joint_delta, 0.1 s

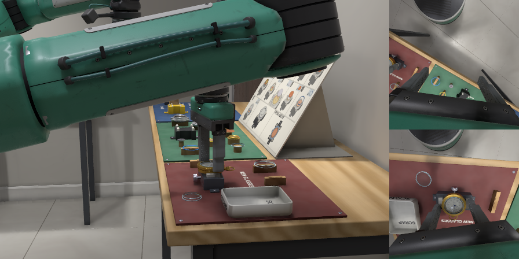R joints 103 20 -102 98 -79 80 -95, 558 -16 48, 1 0 -100, 16 99 0, 62. L joints 114 54 -94 115 110 -98 62, 491 247 183, 0 0 -100, 0 100 0, 110. Torso joints 557. Camera 72 -802 329, 48 85 -23, 87 -49 0

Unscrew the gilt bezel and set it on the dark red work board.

R501500499501501500515505
